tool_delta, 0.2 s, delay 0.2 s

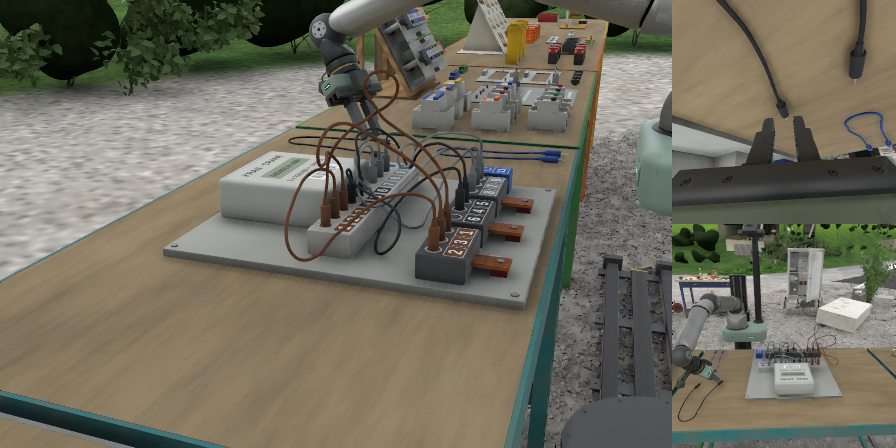R 64 321 1377, 37 81 -46, 79 0 62, 21. Base. Camera 1170, 0 35 94, 100 1 0

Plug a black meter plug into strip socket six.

R503498534490483488500 B500500500
